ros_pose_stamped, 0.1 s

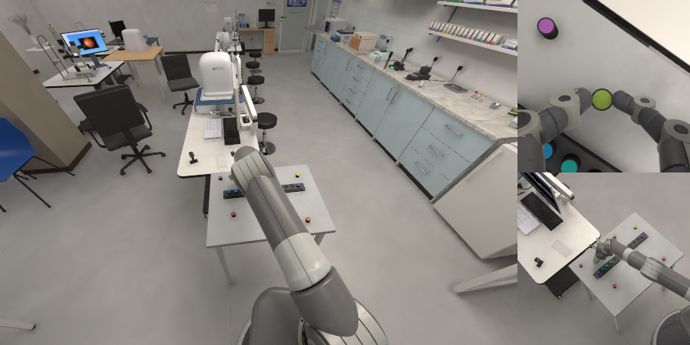R 797 346 71, 38 29 -88, 69 -73 5, 19, tips 0 -24 175, 30 115 165, 0 19 178, -30 115 164. Camera 20 164 898, 70 5 -72, 8 -100 0
pose: {position: {x: 0.7966, y: 0.3463, z: 0.0706}, orientation: {x: -0.898, y: -0.364, z: -0.238, w: 0.068}}
gripper: {position: 0.0193}
thumb: {thumb_x: 0.0000, thumb_y: -0.0241, thumb_z: 0.1755}
index: {index_x: 0.0303, index_y: 0.1153, index_z: 0.1646}
middle: {middle_x: 0.0000, middle_y: 0.0185, middle_z: 0.1778}
ring: {ring_x: -0.0303, ring_y: 0.1153, ring_z: 0.1639}

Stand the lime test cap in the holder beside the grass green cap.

pose: {position: {x: 0.7682, y: 0.3014, z: 0.0722}, orientation: {x: -0.872, y: -0.426, z: -0.228, w: 0.085}}
gripper: {position: 0.0047}
thumb: {thumb_x: 0.0000, thumb_y: -0.0200, thumb_z: 0.1741}
index: {index_x: 0.0303, index_y: 0.1076, index_z: 0.1699}
middle: {middle_x: 0.0000, middle_y: 0.0119, middle_z: 0.1754}
ring: {ring_x: -0.0303, ring_y: 0.1072, ring_z: 0.1690}
